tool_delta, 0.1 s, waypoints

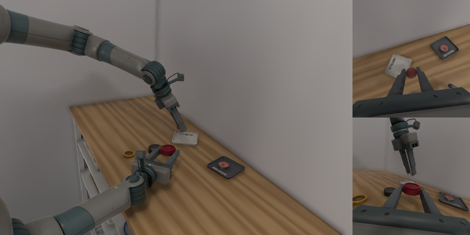R -1 548 904, 37 4 93, 93 0 -37, 56. L 46 507 1042, 45 88 17, 34 0 -94, 37. Base. Camera 1433, 2 41 91, 100 -5 0

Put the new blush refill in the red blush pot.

R500501500500500500490 L472554471495500509497 B499500500
